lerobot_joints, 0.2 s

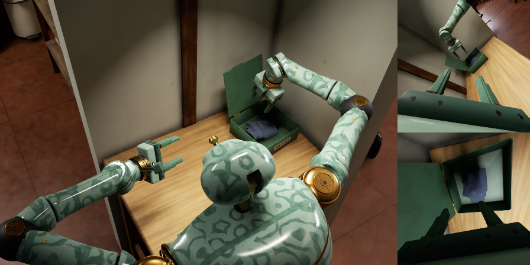R joints 120 68 -107 90 -113 92 -103, 558 -440 180, 25 4 -97, -96 -11 -25, 70. L joints 122 50 -112 132 -165 1 -165, 426 -6 298, 20 -95 -22, -44 12 -89, 60. Torso joints 259. Base. Camera -268 352 1221, 57 -36 -74, -52 -85 1
{"right_j1.pos": 119.8, "right_j2.pos": 68.1, "right_j3.pos": -106.7, "right_j4.pos": 89.5, "right_j5.pos": -113.5, "right_j6.pos": 91.6, "right_j7.pos": -103.0, "right_grip.pos": 63, "left_j1.pos": 122.0, "left_j2.pos": 49.9, "left_j3.pos": -111.7, "left_j4.pos": 131.9, "left_j5.pos": -164.7, "left_j6.pos": 0.8, "left_j7.pos": -164.9, "left_grip.pos": 54, "t1.pos": 258.5, "forward.pos": 0.0, "left.pos": 0.0, "turn_left.pos": 0.0}

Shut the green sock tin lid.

{"right_j1.pos": 121.7, "right_j2.pos": 64.1, "right_j3.pos": -105.0, "right_j4.pos": 86.2, "right_j5.pos": -113.9, "right_j6.pos": 93.3, "right_j7.pos": -101.4, "right_grip.pos": 55, "left_j1.pos": 122.0, "left_j2.pos": 50.0, "left_j3.pos": -111.7, "left_j4.pos": 131.9, "left_j5.pos": -164.7, "left_j6.pos": 0.7, "left_j7.pos": -164.9, "left_grip.pos": 54, "t1.pos": 258.6, "forward.pos": 0.0, "left.pos": 0.0, "turn_left.pos": 0.0}
